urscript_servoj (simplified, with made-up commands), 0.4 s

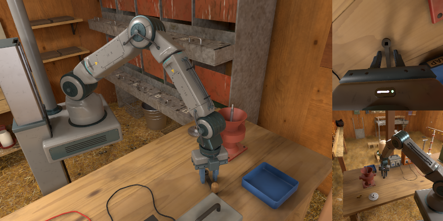R joints 45 52 -19 91 23 40 30, 366 -474 12, 1 0 -100, 97 -25 0, 34. Torso joints 505. Base. Camera -3 -961 638, 36 79 -50, 89 -45 -6
servoj([0.7783, 0.9123, -0.3251, 1.5909, 0.4090, 0.7050, 0.5262])
rq_move(176)
set_torso([0.505])
set_base([0.000, 0.000, 0.0000])

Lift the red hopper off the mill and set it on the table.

servoj([0.7854, 0.8722, -0.3169, 1.5818, 0.3916, 0.7593, 0.4931])
rq_move(194)
set_base([0.000, 0.000, 0.0002])
